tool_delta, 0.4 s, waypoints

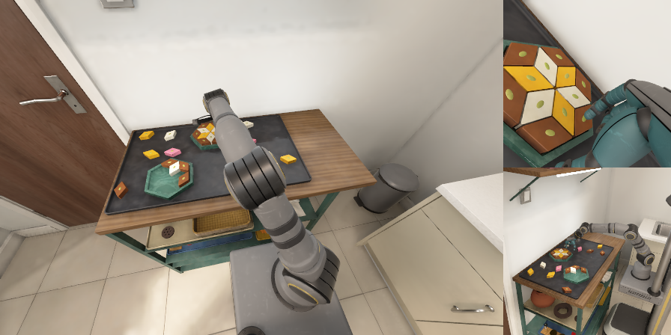R -126 457 569, 4 100 0, -18 0 98, 38, tips 12 5 104, 12 73 106, 6 37 62. Base. Camera 527, 0 77 64, 100 0 0

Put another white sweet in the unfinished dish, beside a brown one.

R384596515494475459500t500499500m500500499 B500500500
